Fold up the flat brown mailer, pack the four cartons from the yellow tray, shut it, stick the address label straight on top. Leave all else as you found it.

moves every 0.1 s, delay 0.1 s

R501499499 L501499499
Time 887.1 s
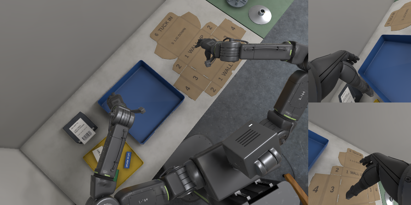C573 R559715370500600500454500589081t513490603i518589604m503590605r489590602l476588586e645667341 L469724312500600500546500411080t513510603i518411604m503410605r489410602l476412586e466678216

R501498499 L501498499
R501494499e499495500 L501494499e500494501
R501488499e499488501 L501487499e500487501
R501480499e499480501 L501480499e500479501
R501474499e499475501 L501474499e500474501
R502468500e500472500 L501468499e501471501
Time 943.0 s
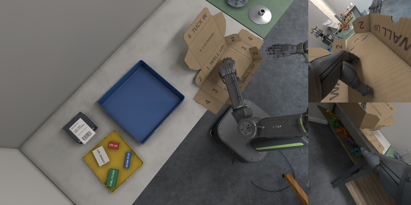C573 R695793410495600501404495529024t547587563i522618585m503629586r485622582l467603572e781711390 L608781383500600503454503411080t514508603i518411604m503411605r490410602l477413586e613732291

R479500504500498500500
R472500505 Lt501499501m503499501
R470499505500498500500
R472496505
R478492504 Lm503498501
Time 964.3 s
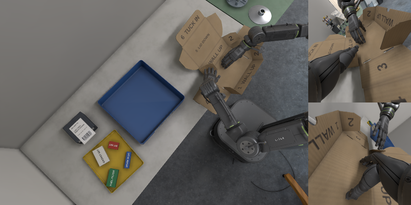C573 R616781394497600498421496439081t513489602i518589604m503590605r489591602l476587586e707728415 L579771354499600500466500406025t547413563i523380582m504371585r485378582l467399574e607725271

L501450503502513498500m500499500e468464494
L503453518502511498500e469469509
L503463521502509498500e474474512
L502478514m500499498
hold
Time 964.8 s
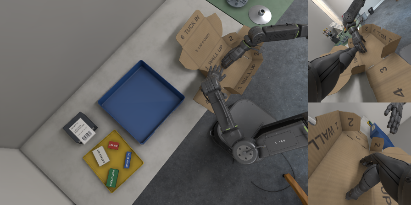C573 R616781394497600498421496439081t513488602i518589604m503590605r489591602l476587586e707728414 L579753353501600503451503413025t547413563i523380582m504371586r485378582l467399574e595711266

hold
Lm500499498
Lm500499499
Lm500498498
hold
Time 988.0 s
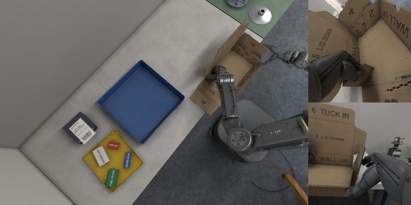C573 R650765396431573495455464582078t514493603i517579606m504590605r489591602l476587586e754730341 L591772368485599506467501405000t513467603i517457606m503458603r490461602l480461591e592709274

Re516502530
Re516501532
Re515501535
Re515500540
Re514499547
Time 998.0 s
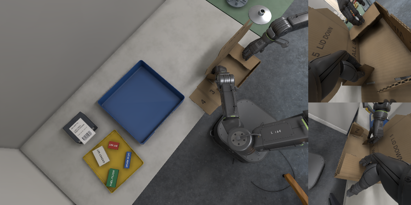C573 R640761396519598504411519458080t512493604i518585605m503586606r489586602l477584588e722716429 L591772368485599506467501405000t513467604i517457606m504458603r489461602l480459592e592709274

R498506501500496508500t500505500i500494500m500495500l500495502 Lr502506497l492502499
R498510501500493513500t500504500i500496500m500494500r500494500
R497513501500492517500t500504500m500494500
R497514501500490519500i500497500m500499500 L502506500l489500500
R496515501500490520500t500511501i500493501m500498501
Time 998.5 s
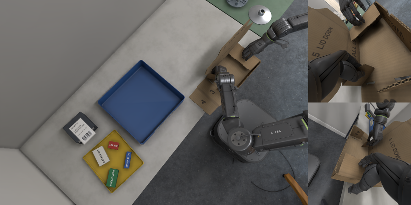C573 R638764396506600504413507452065t512500605i518577605m503579604r489578602l477578590e726717428 L591772368485599506467501406000t513467604i517457606m504458603r489461602l481460591e592709274

R497513501500491518500t500501500i500500501
R497512501500493515500i500502500m500498501
Ri500504499m500499500 Ll488499501
R499505501i500504499
hold
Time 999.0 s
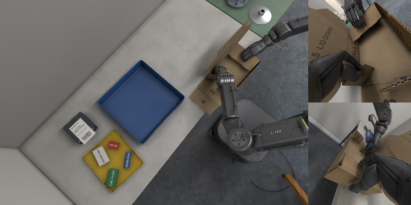C573 R636768396482598503420487442060t512503605i518574605m503577605r489577602l477578590e732717428 L591772368485599506467501405000t513467604i517457606m504458603r489461602l480459592e592709273

Li499516492l489501500
R500501501500500500500
Ri500499500
hold
hold
R500502498501498498500t500504500i500493500r500494500l500491501 Lt505471485i499518492r502507496l490502499
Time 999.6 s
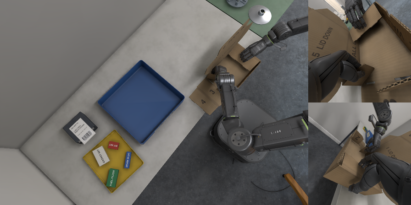C573 R636769396481598503420486441062t512503605i518577605m504577605r489577602l477578590e732717427 L591772368485599506467501405000t513467604i517457606m504458603r489461602l479458592e592709273

R499504495501496495500 Lt505470484
R499505496501495493500t500504500i500499500r500495500l500493501 Li499519491
R500506499501495493500t500504500r500495500l500494500 Lt505470483l488500500
R501506501502496494500t500504500r500495500l500494500
R501506502502496494500t500504500r500498500
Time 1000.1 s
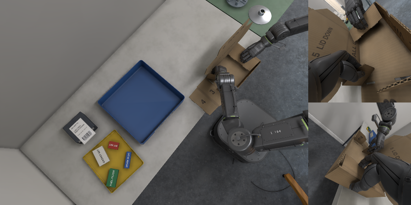C573 R635770395487599503422492437056t512507605i517574605m503577605r489570602l477567592e729717428 L591772368485599506467501405000t513467604i517457606m504458603r489461602l480459591e592709273

R501506503502496494500t500504500r501500500l500495500
R500506503501496494500t500506500i500494501m500498500r501499500l500507500
R500506503501496494500t500506500 Ll487500500
R500506503501496494500t500506499i500494500m500497500l500506500
R501506504502496494500t500506499m500497500
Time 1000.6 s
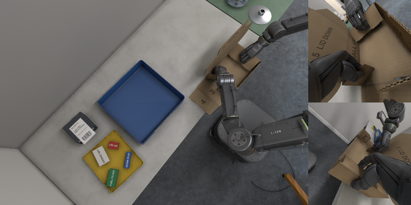C573 R636772396494600505426499433049t513512605i518572606m503575605r490569602l477569592e725717428 L591772368485599506467501405000t513467603i517457606m504458603r489461602l480459591e592709273

R501507503501496494500t500506499i500495500m500497500r500499500l500498500
R501507503501496495500i500495500m500497500r500498500l500497500
R500507503t499505500i500494500
R501506504t499506500m500497500l500498500 Li499518491m500506497r502508496l486500500
R501505504500500499500t500507499i500495499l500498500
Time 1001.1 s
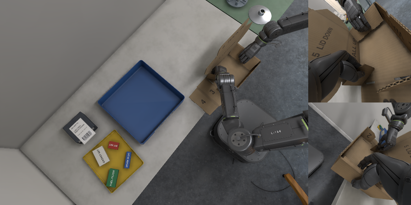C573 R636774397502600507430506429040t513516604i517568605m504571605r490566602l476567592e721716429 L591772368485599506467501405000t513467603i517457606m504458603r489461602l480458591e592709273

R501505504t500509499i500494500m500496500r500499500l500497500
R501505504t500509498i500493499
R501505504t500510498i500492499m500496499l500498500 Lr503509495l486500500
R501505504t500511498i500492499m500496499r500499500l501498500
R500505504t500511498i500492499l501498500 Lr500506496
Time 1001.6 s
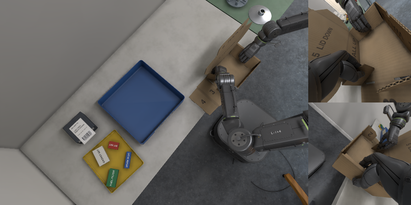C573 R636776398503600507430507429030t513522603i518563605m504566605r490565602l476564592e721717429 L591772368485599506467501405000t513467603i517457606m505458603r491460602l480458592e592709273

R500505503t499511498i499492499m500497500r500499500l500498500 Lt506470483r497500499
R500505503t499512497i499492499m500497500r500498500l500497500 L502505501r499502498
R500505503t500514496i499491498m500497499 Lr501507496
R500505503t500515496i499490498m500497500r500498500 L502503502t506471484r501506496
Rt500515496i499489498r500498500l500499500 L501503503
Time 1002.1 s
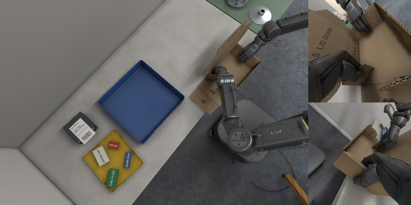C573 R637777399503600507430507429024t513525603i518560605m504562604r490563602l477560592e721717429 L591772368485599506467501405000t513467603i517457606m505458603r490459601l479457592e592709273

Rt500516495m500497500 L501502503
Rt500518494i500488497m500496499r500498500 L501501503t506470484r501504498l487502499
Rt500519494i500486497m500495499r500498500l500499500
Rt500520493r500497500
Rt500521492i499486496 Lr500504498l490503499
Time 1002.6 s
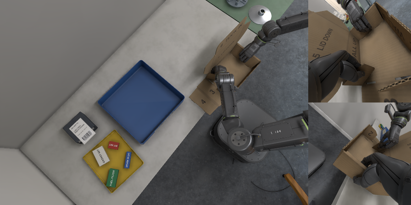C573 R637777399502600507430507429023t514525603i519560605m504561605r490561602l477559592e721717429 L591772368486599505467501405000t513467603i517457606m505458603r491459601l478456592e591709274

Rt501523492i498485496
Rt501524491m500495498r500497499
hold
R500505502t501525489i499484495m500494498
Lr501505497l491502500
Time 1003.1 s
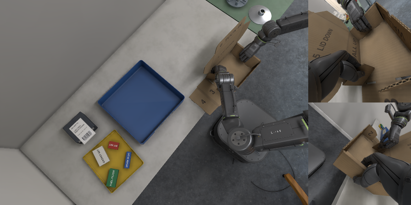C573 R637777399502600507430507429021t514526603i518559605m504560604r490560602l477558592e721717429 L591772368486599505467500405000t513467603i517457606m505458603r490459601l478457592e591709274

Rt501527488i499483495r500497500
Ll492503499
Lr500503498l493503499
hold
R499505504499499502500
R498504508496497504500
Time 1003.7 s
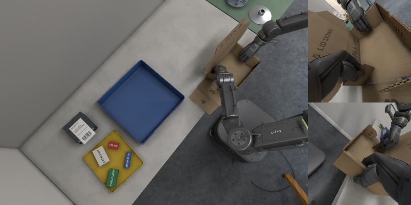C573 R637777399502600507430507429021t513526603i517559605m504560604r490559602l477558592e721717429 L591772369486599505467500405000t513467603i517457606m505458603r490459601l478458591e591709274

R497504512494496506500
R495504514492495508500t501526489r500496499
R496504512493496507500 Lm499508496l494502500
Rt500524490m500494498r500495499
Lt505471484m500505497l496502500
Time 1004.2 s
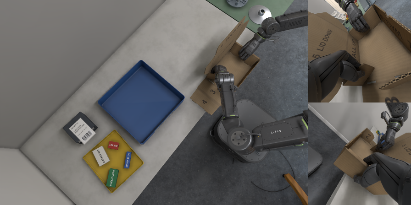C573 R636777403495600498435495424018t514529602i517559605m504560604r490559602l477558592e722716429 L591772369486599505467500405000t513466603i517456606m503458603r490459601l477458592e591709274

Rt500520492i500483494m500494498r500495499 Lm502502500l497503499
L502503500
Rt499519492r500495499 Lm501504498l498502500
Ri499485495 Lm501506496l497501500
Rr501495499
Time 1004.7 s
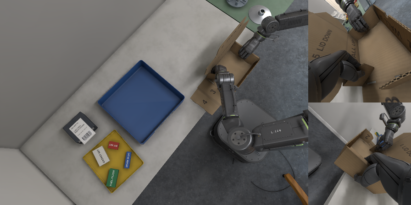C573 R636777404494600497435493424013t514531602i518556604m503557604r490557602l477558592e723716429 L591772369486599505468500405000t513466603i517456606m503458604r490460601l478460591e591709274

hold
Rt499518493
hold
Rr500495498
Lt504471484m500507497r500502499l498501500
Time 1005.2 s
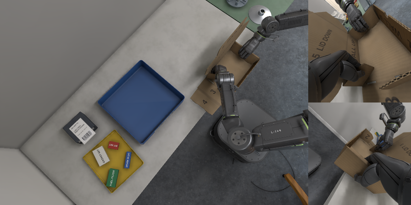C573 R636777404493600497435494424012t514531602i518554604m503556603r490556602l477558592e723716429 L591772369486599505467500405000t513466603i517456606m503458603r490460600l478461591e591709274

R500501502498501503500t498518493
R501501503496501504500r500496499
R501500503 Lm502504498
Rt499518493i499485495m500495499l500496500
Ri499485495m500494499r500495498
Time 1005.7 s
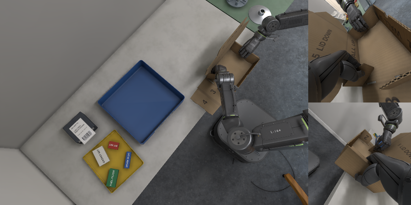C573 R636777404491599494435490425007t513534601i518553604m503555603r490555601l477558592e724716429 L591772369486599505467500405000t513466603i517456606m502458604r490460600l478461591e591709274

R499500499t499516494i499485495r500495498l500496500 Lm501507496l498500500
Rt500517493i500485494r500498500l501497500
Rt500518492i500485494 Lt503471484i499520490m500508495r501502500l499500500
hold
Rm500496499r500497499l500498499
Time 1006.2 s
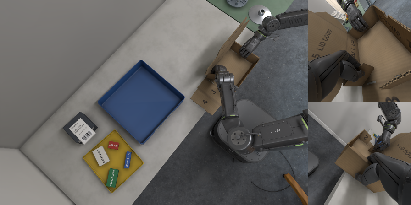C573 R636777405490599494435489425004t513535602i518550604m503552603r490553601l477554592e725716429 L591772369486599505467500405000t513466603i517456606m503458603r490460601l479462591e591709274

R499502499502500499500 Lm502504498
R498503498506500496500t500518492
R497505497510500491500
R496507497514500488500 Lm501507496
R495509497516500486500
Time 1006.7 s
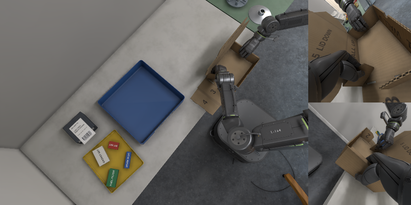C573 R636777404497600501435498424004t513534602i518550604m503552603r489552601l477553591e723716429 L591772369486599505467500405000t513466603i517456606m504458604r491460601l479462591e591709274

R496512497518501485500t504524487i499487495 Lm500508495
R496514498517501486500
R497515499515501487500 Lm501506496
R499515500510501491500 Lm502504498
R500514501
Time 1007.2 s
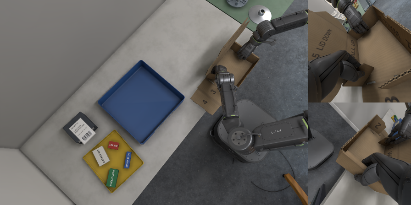C573 R635778404516596524437528428005t514531603i518547603m503549602r490551600l477552591e712715429 L591772368486599505467500405000t513466603i517456606m502458603r491460601l478461591e591709274

Lm502506497
Lm501507496l500500501
Lm501508495
R500513501502500498500
hold
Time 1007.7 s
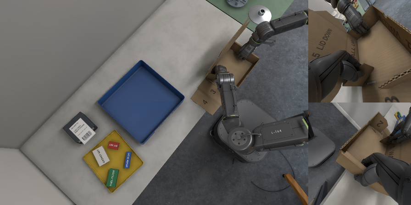C573 R635778404517595525437530428005t514531602i518547603m503550602r490550600l477552591e710715429 L591772368486599505467500405000t513466603i517456606m504458603r491460601l478461592e591709274

Lm500510494l499500499
Lm499511493r500501499
L502502501m500509495e508512499
Lm501506497e518524498
Lm500509495l498499501e527534498
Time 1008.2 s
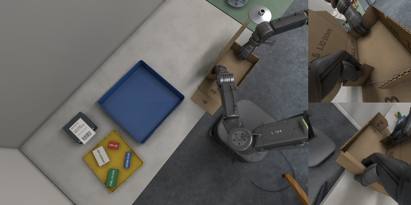C573 R635778404517595526437531428005t514531602i518547603m503550602r490550600l477552591e710715429 L591772368486599505467500405000t513467603i517456606m505458603r491460601l479462591e592710274

Lm500510494e533537500
Lm501508495r500501500e537538503
Le540538507
Lm500509494l499501500e543537512
L502502501i498519491m498513491e546535517
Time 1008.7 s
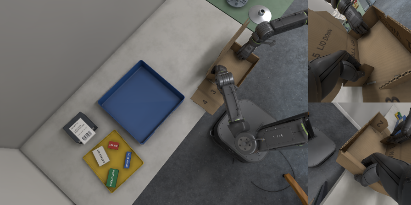C573 R635778404517595526438531428005t514531602i518547603m503550602r490550600l477552591e710715429 L591772369486599505467500405000t513467604i517457606m507458603r490460601l479461592e605724274

Le542529518
Lt503470483m500510494
L501503500t504470483m500507496r500502499l501500499
hold
Li497519491m502505497
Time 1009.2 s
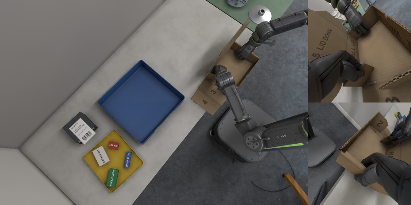C573 R635778404517595526438531428005t514531602i518547603m503550602r490550600l477552591e710715429 L591772369486599505468500405000t513467604i519456606m502459603r490460601l479462591e619734279

Lm502504498l498499501
hold
R501513501502500498500 Lt502480491i498513495r500501499l499499500
R501513501504498496500 Lt500495498i500503499m500501499r500501500
R502513501506497495500 Lt500501500i501500500m499500500r500499500l501500500
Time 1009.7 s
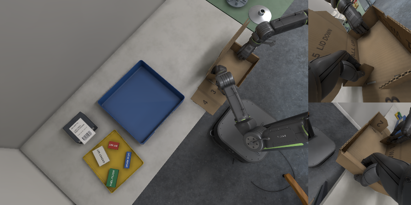C573 R635778404517595526438531428005t514531602i518548603m503550602r490550600l477552591e710715429 L591772368486599505468500405000t513467604i516456606m503458604r490460601l479461591e619734279

R502512501507495494500 Lt501501500i501499500m500499500r500498500l500499500
R502512501507496494500 L501501500499501499500t501501500i501495501m500498500r500497500l500498500
R502512501506497495500 L500498495499504499500t501501500m500497500r500497500l500497500
L500492490500505498500t500505500i501489500m500492501r500490501l499491500e490493489
L500484484500504497500t500512500i500485500m500488501r500488501l498485501e484488481
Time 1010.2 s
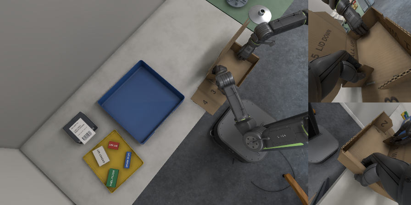C573 R636778404519593531443536426006t514532602i518550603m503551602r490551601l477552591e708715429 L592772368487599504465499406004t513471604i518454606m503455603r490457601l479458591e618734279

L501476479500499496500t500516500i500484499m500484501r500486501l498480501e481483472
L503469474501492495500t500517500i500483499m500482501r500485500l498482501e486482465
L504468467501484494500t500517500i500483499m500481501r500483501l499479499
L504478454501480494500t500517500i500482499m500481500r500479500l499480497
L503490443501478494500t500516499i500485500m500481500r500481501l500483495
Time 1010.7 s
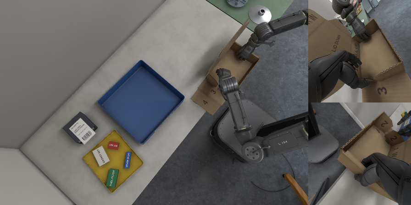C573 R636778404518593531443536426006t514532602i518550603m503551602r490551601l477552591e708715429 L593761357492600505474503403053t513494605i518428606m503429605r490432603l477428592e613728267

L502499435500478495500t500513499i500487499m501485500r500482499l500488495
L501503432500478496500t500508499e534473435
L501505431499478497500i500496499r500494499e541471439
L503508432500478497500e549471445
L509513434501478497500e563478455
